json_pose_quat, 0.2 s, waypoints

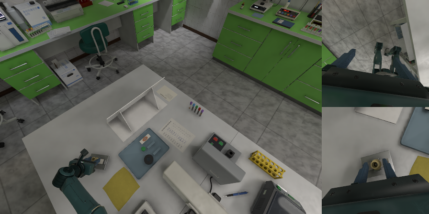R 457 -347 73, 48 -14 -86, -28 -96 0, 40. L 326 243 313, 0 0 -100, 0 -100 0, 110. Base. Camera 257 -692 860, 55 -7 -84, -10 -99 1
{"right": {"position": [0.457, -0.347, 0.073], "rotation": [0.035, 0.956, -0.136, 0.258], "gripper": 0.040}, "left": {"position": [0.326, 0.243, 0.313], "rotation": [0.000, 1.000, 0.000, 0.000], "gripper": 0.110}, "base": [0.000, 0.000, 0.000]}

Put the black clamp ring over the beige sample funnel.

{"right": {"position": [0.457, -0.347, 0.076], "rotation": [0.039, 0.957, -0.134, 0.255], "gripper": 0.072}, "base": [0.000, 0.000, 0.001]}
